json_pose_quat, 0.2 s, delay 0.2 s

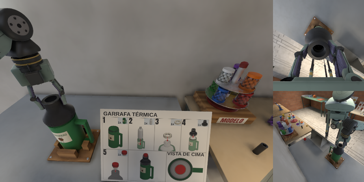R 659 84 297, 1 0 -100, 8 -100 0, 58. Base. Camera 233 -41 574, 71 -38 -59, -47 -88 0
{"arm": {"position": [0.659, 0.084, 0.297], "rotation": [0.001, -0.999, -0.040, -0.003], "gripper": 0.058}, "base": [0.000, 0.000, 0.000]}

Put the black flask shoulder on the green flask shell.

{"arm": {"position": [0.659, 0.084, 0.296], "rotation": [0.001, -0.923, 0.385, 0.000], "gripper": 0.049}}
